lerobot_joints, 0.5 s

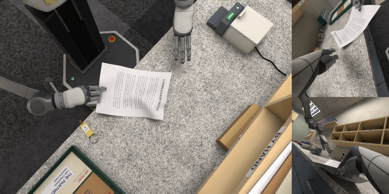R joints -30 34 -21 109 -43 35 69, 332 -166 46, 37 68 -63, 55 39 74, 0, tips 17 43 136, 19 54 135, 7 48 68, -11 47 60. L joints 50 70 -97 140 12 -55 47, 428 205 85, 12 25 -96, -58 81 14, 40, tips 30 -105 101, 29 -155 104, 4 -166 110, -19 -157 105. Torso joints 850. Camera 623 -233 953, -15 17 -97, 75 66 -1
{"right_j1.pos": -30.1, "right_j2.pos": 33.9, "right_j3.pos": -21.4, "right_j4.pos": 108.7, "right_j5.pos": -42.9, "right_j6.pos": 35.2, "right_j7.pos": 68.8, "right_grip.pos": 0, "right_thumb_x.pos": 17.1, "right_thumb_y.pos": 42.8, "right_thumb_z.pos": 135.9, "right_index_x.pos": 19.3, "right_index_y.pos": 54.3, "right_index_z.pos": 135.2, "right_middle_x.pos": 6.6, "right_middle_y.pos": 48.2, "right_middle_z.pos": 68.2, "right_ring_x.pos": -10.7, "right_ring_y.pos": 47.1, "right_ring_z.pos": 60.1, "left_j1.pos": 50.5, "left_j2.pos": 70.3, "left_j3.pos": -96.7, "left_j4.pos": 140.4, "left_j5.pos": 11.9, "left_j6.pos": -54.7, "left_j7.pos": 47.1, "left_grip.pos": 38, "left_thumb_x.pos": 30.4, "left_thumb_y.pos": -104.5, "left_thumb_z.pos": 101.2, "left_index_x.pos": 29.2, "left_index_y.pos": -155.4, "left_index_z.pos": 104.3, "left_middle_x.pos": 4.4, "left_middle_y.pos": -165.9, "left_middle_z.pos": 110.1, "left_ring_x.pos": -19.0, "left_ring_y.pos": -156.8, "left_ring_z.pos": 105.2, "t1.pos": 849.6}

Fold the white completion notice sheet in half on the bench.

{"right_j1.pos": -30.5, "right_j2.pos": 30.2, "right_j3.pos": -20.2, "right_j4.pos": 103.7, "right_j5.pos": -40.4, "right_j6.pos": 41.5, "right_j7.pos": 62.5, "right_grip.pos": 0, "right_thumb_x.pos": 19.3, "right_thumb_y.pos": 61.0, "right_thumb_z.pos": 130.5, "right_index_x.pos": 19.9, "right_index_y.pos": 40.8, "right_index_z.pos": 129.6, "right_middle_x.pos": 6.6, "right_middle_y.pos": 48.2, "right_middle_z.pos": 68.1, "right_ring_x.pos": -10.6, "right_ring_y.pos": 47.1, "right_ring_z.pos": 60.0, "left_j1.pos": 50.5, "left_j2.pos": 70.4, "left_j3.pos": -96.7, "left_j4.pos": 140.4, "left_j5.pos": 11.9, "left_j6.pos": -54.7, "left_j7.pos": 47.1, "left_grip.pos": 38, "left_thumb_x.pos": 30.8, "left_thumb_y.pos": -104.5, "left_thumb_z.pos": 100.6, "left_index_x.pos": 29.3, "left_index_y.pos": -155.0, "left_index_z.pos": 104.8, "left_middle_x.pos": 4.4, "left_middle_y.pos": -165.1, "left_middle_z.pos": 110.9, "left_ring_x.pos": -19.0, "left_ring_y.pos": -156.7, "left_ring_z.pos": 105.3, "t1.pos": 849.7}
